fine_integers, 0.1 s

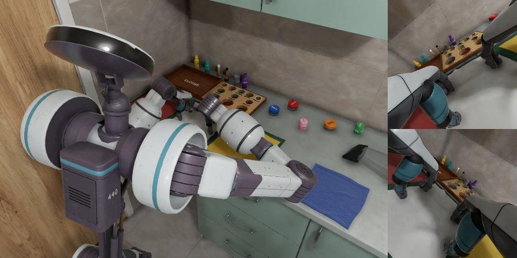R 644 -47 25, 3 2 -100, 99 10 4, 59, tips 21 19 153, 30 98 154, 6 98 155. L 682 128 24, 2 3 -100, -99 14 -2, 59, tips 21 -19 153, 30 -98 155, 5 -98 155. Base. Camera -394 -490 1004, 66 35 -66, 43 -90 -5
64405,-4653,2466,20993,23225,621,5863,2070,1888,15301,3006,9776,15448,577,9805,15474,68185,12796,2385,-20370,23450,79,5897,2116,-1876,15289,2981,-9822,15454,541,-9806,15481,0,0,0

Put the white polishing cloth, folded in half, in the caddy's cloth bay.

64460,-4629,2095,20988,23215,645,5973,2141,1768,15324,3001,9829,15450,582,9844,15468,68290,12810,1993,-20364,23445,67,5986,2183,-1730,15306,2977,-9845,15456,546,-9810,15477,0,6,0
